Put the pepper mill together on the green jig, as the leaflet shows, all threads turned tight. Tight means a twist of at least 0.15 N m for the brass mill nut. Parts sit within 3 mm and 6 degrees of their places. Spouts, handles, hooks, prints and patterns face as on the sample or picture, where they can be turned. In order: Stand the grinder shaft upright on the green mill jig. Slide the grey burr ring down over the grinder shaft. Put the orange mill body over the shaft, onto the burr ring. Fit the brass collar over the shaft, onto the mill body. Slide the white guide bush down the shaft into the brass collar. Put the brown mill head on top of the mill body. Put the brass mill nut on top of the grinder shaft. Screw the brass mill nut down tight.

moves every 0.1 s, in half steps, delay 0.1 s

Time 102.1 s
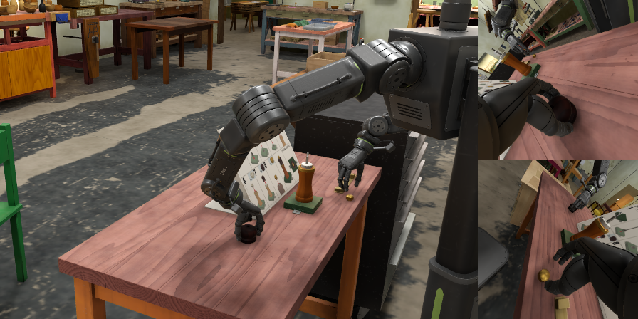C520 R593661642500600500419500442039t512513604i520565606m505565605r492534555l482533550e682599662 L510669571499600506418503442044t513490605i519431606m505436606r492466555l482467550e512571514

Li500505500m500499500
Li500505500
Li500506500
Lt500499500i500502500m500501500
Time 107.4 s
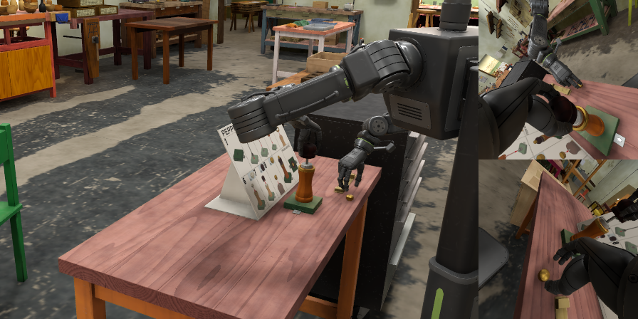C520 R594661642500600500419500442039t512513604i520565606m505565605r492534555l482533550e682599662 L555629628500600505418503443038t512489605i520438605m505438605r492464547l482465543e509582545

L502514500
L502514498
L502514498
L502514498
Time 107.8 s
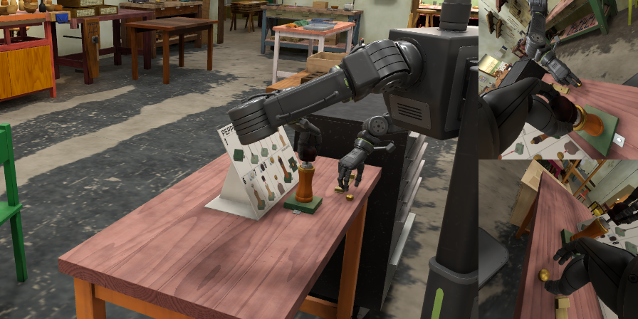C520 R594661642500600500419500442039t512513604i520565606m505565605r492534555l482533550e682599662 L555631628500600505418503442038t513489605i520438605m505438605r492464547l482465543e509584546

L502514498
L502498498t501484498i499508499
Lm500507499
hold
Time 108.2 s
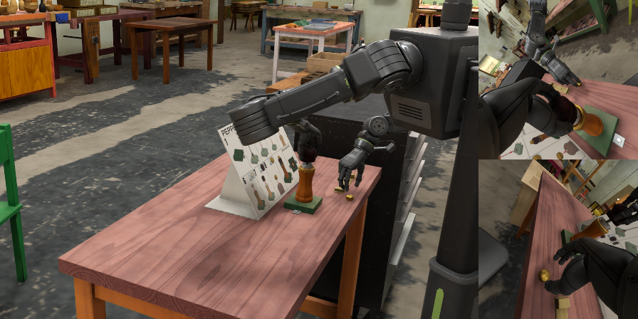C520 R594661642500600500419500442039t512513604i520565606m505565605r492534555l482533550e682599662 L555631628500600505418503442038t513489605i519438605m505438605r492464547l482465543e509584545

Lt501485498m500507498
hold
hold
L502500498500506500500t501488498i499507498m500506498
L502500498500520500500
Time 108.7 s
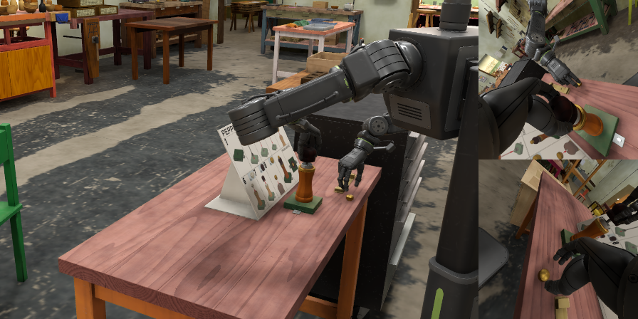C520 R594661642500600500419500442039t512513604i520565606m505565605r492534555l482533550e682599662 L555631628500600505418503442038t513489605i519438606m505438605r492464547l482465543e509584545

L502502498500534500500
L502500498500544500500t501487499i500506499
L502500498500548500500t501486498
L502502498500550500500t501484498i500507499m500506498
